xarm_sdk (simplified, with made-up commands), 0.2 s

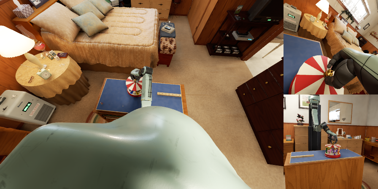R 597 297 952, 4 5 -100, 43 90 6, 29, tips 19 32 149, 30 80 150, 8 80 150, -13 49 79. Base. Head 21 62. Camera 68 23 1726, 45 17 -88, 37 -93 0
arm.set_servo_cartesian([597.2, 297.4, 952.0, 176.4, 0.5, 154.7])
arm.set_gripper_position(212)
arm.move_thumb(19.0, 31.9, 148.7)
arm.move_index(30.5, 79.7, 150.2)
arm.move_middle(8.2, 79.7, 149.8)
arm.move_ring(-13.3, 48.6, 79.2)
base.move(0.0, 0.0, 0.0)
head.move(21.4, 61.9)

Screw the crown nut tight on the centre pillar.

arm.set_servo_cartesian([597.9, 297.4, 952.3, 176.3, -0.1, 173.2])
arm.set_gripper_position(140)
arm.move_thumb(19.0, 36.9, 148.7)
arm.move_index(30.5, 73.7, 150.2)
arm.move_middle(8.2, 74.7, 149.8)
arm.move_ring(-13.3, 48.9, 78.7)
base.move(0.2, 0.0, 0.0)
head.move(21.3, 61.9)
